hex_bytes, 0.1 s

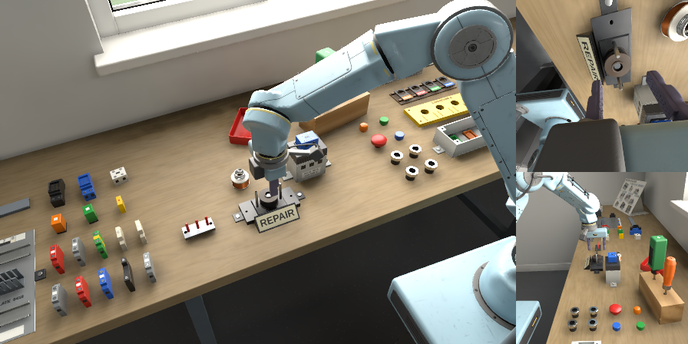R -6 638 574, 0 100 0, -38 0 93, 57. Base. Camera 727, -4 71 70, 100 6 0

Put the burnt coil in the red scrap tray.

7FB800819800800800341800800800
